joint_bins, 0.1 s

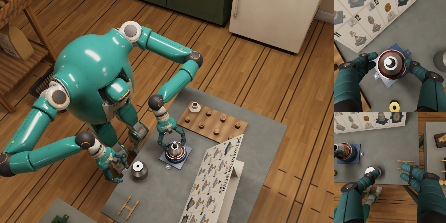R joints 54 88 -31 133 -102 75 -43, 432 -269 200, 47 13 -87, 26 -97 0, 46, tips 0 -32 145, 12 31 146, -12 31 147. L joints 79 38 -67 114 -136 83 -29, 490 -3 104, 54 -19 -82, -47 -88 -11, 61, tips 0 40 145, 12 -35 146, -12 -40 146. Torso joints 472. Base. Camera 950 -455 1397, -40 37 -84, 76 65 -7

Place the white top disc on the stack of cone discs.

128 128 128 128 128 128 128 93 128 128 128 128 128 128 128 128 128 131 137 135 135 139 131 126 128 128 128 128 128 128 128 128 128 128 128 128 128 128
